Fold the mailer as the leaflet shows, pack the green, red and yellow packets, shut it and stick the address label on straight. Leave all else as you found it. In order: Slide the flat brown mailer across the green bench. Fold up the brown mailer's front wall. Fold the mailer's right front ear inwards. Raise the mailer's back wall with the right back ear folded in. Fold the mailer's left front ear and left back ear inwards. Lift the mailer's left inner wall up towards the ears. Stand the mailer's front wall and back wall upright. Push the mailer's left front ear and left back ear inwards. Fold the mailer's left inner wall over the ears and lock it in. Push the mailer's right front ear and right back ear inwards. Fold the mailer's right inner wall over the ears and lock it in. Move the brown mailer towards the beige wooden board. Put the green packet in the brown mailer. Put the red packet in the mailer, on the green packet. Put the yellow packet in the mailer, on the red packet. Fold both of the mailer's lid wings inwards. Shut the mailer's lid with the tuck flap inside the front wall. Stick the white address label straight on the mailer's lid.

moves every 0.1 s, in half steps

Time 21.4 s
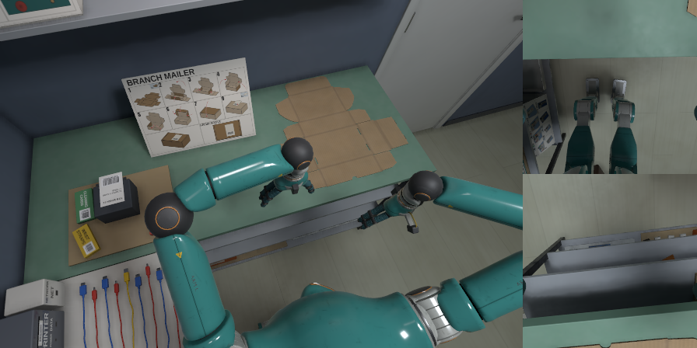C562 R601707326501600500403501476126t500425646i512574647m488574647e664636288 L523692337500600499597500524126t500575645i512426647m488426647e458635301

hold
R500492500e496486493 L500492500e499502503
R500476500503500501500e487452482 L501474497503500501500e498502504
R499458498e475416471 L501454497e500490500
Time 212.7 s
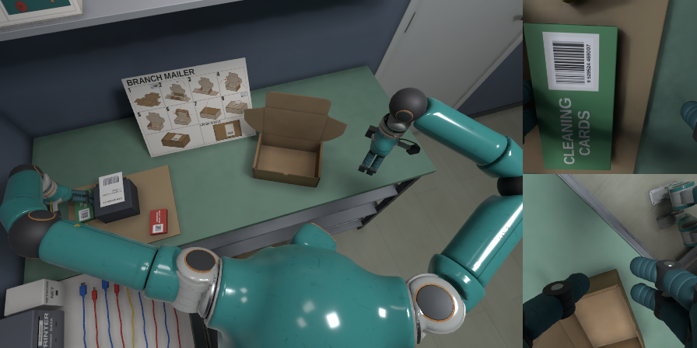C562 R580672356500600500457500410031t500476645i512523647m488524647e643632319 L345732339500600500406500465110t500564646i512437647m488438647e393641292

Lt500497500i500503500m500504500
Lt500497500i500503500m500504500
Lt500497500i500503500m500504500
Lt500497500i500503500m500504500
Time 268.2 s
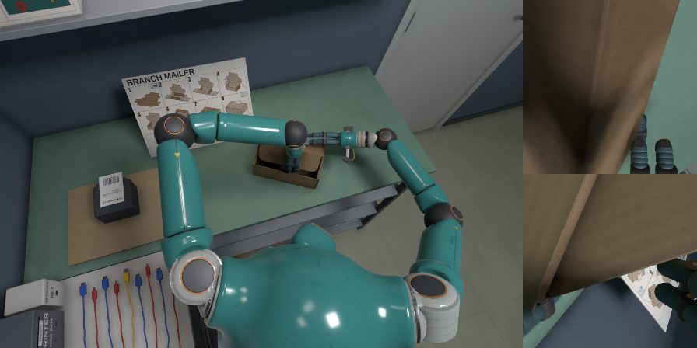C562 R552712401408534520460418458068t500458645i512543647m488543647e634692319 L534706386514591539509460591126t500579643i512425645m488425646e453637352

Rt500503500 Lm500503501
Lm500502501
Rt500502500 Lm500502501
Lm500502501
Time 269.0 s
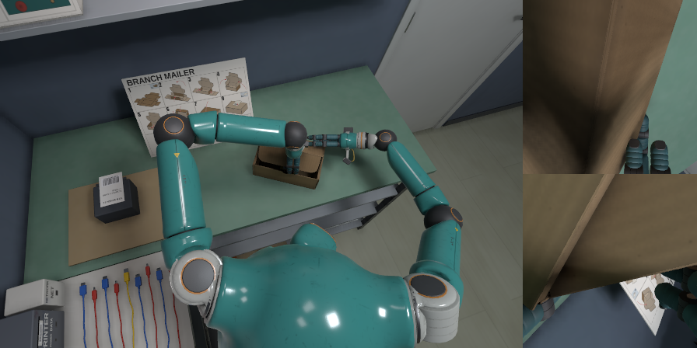C562 R552712400408534520461424448068t500458646i512544646m488543647e635693319 L533706385515591539509460591126t500579643i512422644m488422644e452637352

R498510489525490494500 L497504495m500502501
R501512490523490495500t500498500 L501500497
R501514490522490494500e506504494 L501498497
R500518488523490491500i500495500 L501494497m500506503
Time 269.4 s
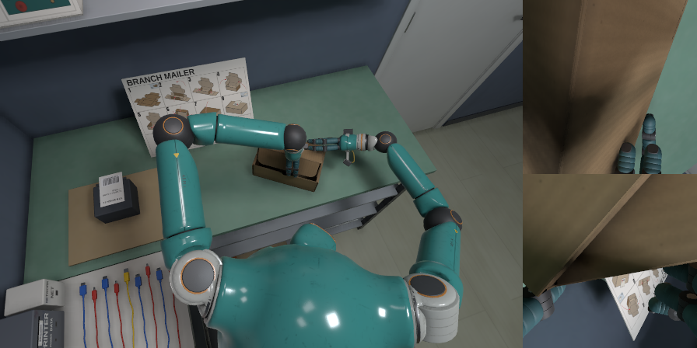C562 R552713398408534520462435434072t500456646i512547646m488543647e635694317 L533707384514591539509460591126t500579643i512421644m488419643e452638352

R503516489524490493500i500493500 L500490496m500507503
R505512492526490493500i500493500 L498484485e497482495
R504514491528490492500i500493500 L495478477
R501510495520494495500 L496472486496500500500m500502500
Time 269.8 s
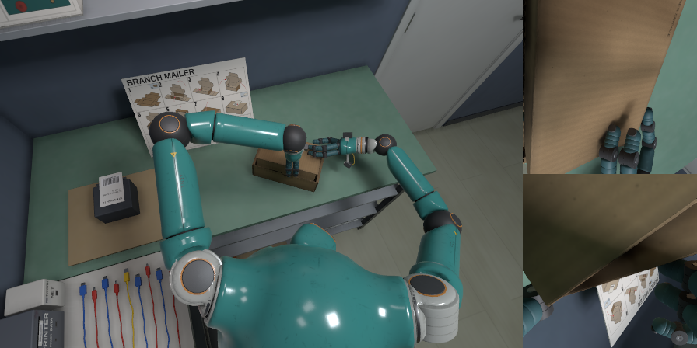C562 R552715396408534519465449421070t500456646i512544647m488543647e635696316 L532703381515591539509460591126t500579643i512421644m488425646e451635351

Ri500495500 L499468503488500503500m500498499
R502500508491502501500i500495500 L507488535479500503500m500496498
R504494519474508504500 L515518568473500502500m500497499
R525478518471510506500i500498500 L512542556479500501500
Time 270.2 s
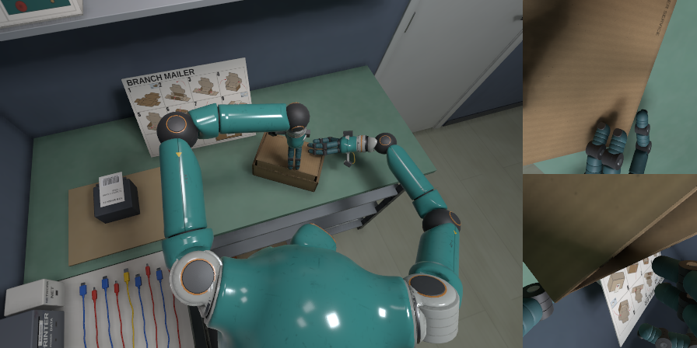C562 R553715399408535519463441429068t500456646i512539647m488543647e634696317 L534703389513596524509475596126t500579643i512420643m488422644e455636352

R555460506475510506500i500502500 L504546519m500499500
R576448494480508505500i500504500e544464483 L500542496i500503501
R580448489481506504500e542462481 L499534494i500504502
R557464494488504503500e528474488 L499524498
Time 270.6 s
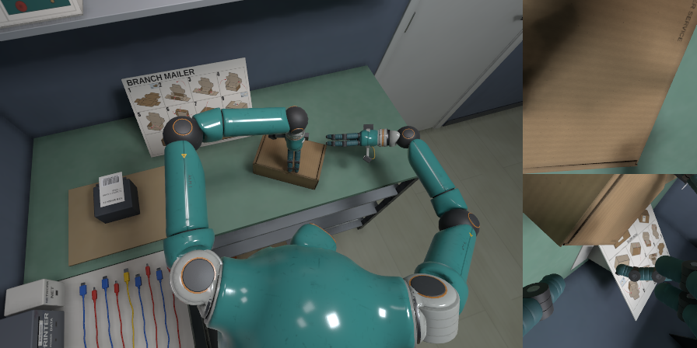C562 R569704398408534520461430441069t500456646i512542647m488543647e642689315 L534711389513597522510476597126t500579643i512421644m488422644e456641353

R523486500
hold
R498500501500500500500
hold
Rt500501500i500498500m500498500 Lt500498501i500503502m500502501
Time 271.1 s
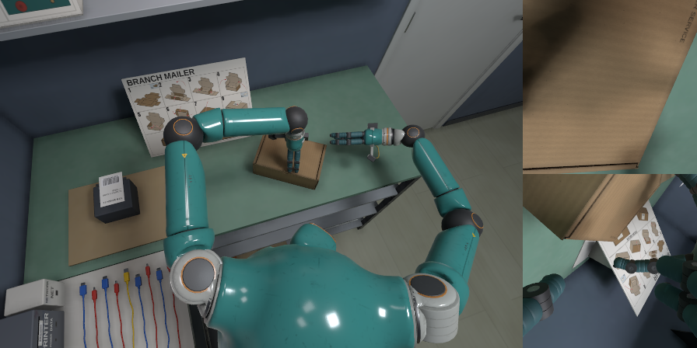C562 R570703398408534519461429442070t500456646i512543647m488543647e643687314 L534711389513597522510477597126t500579643i512421644m488422644e457642354

R514480496t500502500 L500480500t500490503i500511503m500511502
R532452490t500512498i500491499m500491499 L498448501t500488502i500513502m500513502
R532434464505494474500t500504500i500496500m500496500 L459424509497478495500i500510501m500511501e464456482
R519436430514484438500t500511498i500490499m500490499 L401428518484446489500t500496500i500512500m500513500e422460472
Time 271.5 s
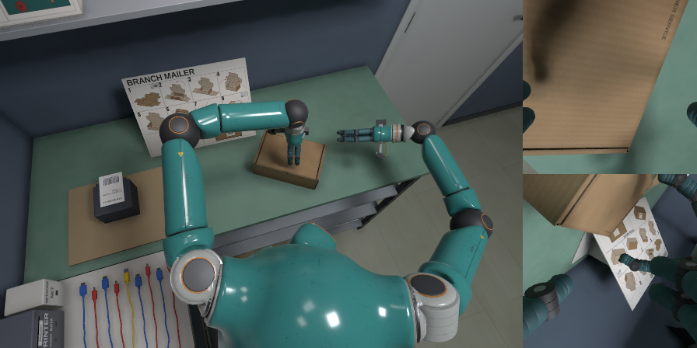C562 R575695394410540518457432440057t500464645i512537646m488537646e648681312 L531702390513597522504478597117t500568645i512434647m488434647e453637352

R509438410516476418500t500497501i500501501m500501501 L357448511479428485500t500492500i500512500m500512500e391474458
R505446408511472414500 L340482491476424487500t500492500i500512500m500512500e377492448
R508440409508468413500t500495501 L338494476477422488500t500492500i500512500m500512500e379494435
R510446408504464414500i500502500m500502500 L341504465476422491500t500493500i500512500m500512500e387498425
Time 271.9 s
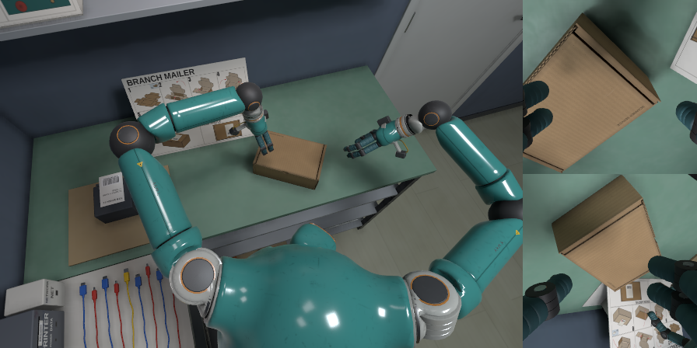C562 R578684375447584511441472424059t500462646i512537647m488537647e653655312 L499696389513598513449496586094t500559645i512448647m488449647e428633341

R510444408498460415500 L348504461475424494500t500492500i500512500m500512500e401496422
R506446410491458419500e439412551 L357504460475424494500t500491500i500505500m500505500e418494421
R505462439490470441500e450432537 L364502461475424497500t500490500i500505500m500505500
R502480473495486473500 L368494463477424500500t500490500i500504500
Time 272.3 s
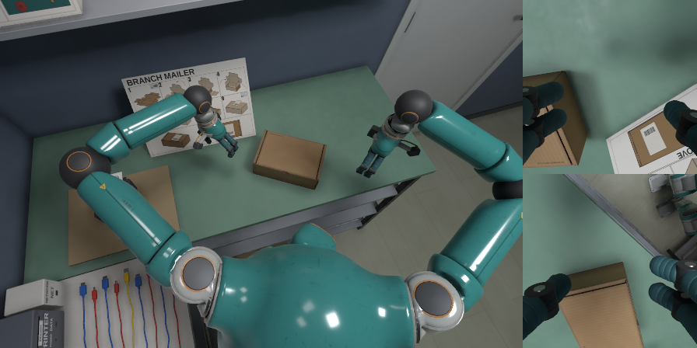C562 R581673357497600502455500411060t500461646i512538647m488538647e644637319 L467696380513599503411511544074t500549646i512458647m488459647e409632323

R500498493 L372498463475422501500t500490500i500504500m500503500
L374494466476422503500t500497500i500505500m500505500
L374492469475424506500i500501500m500501500
L373492471476424507500t500494500i500504500m500504500
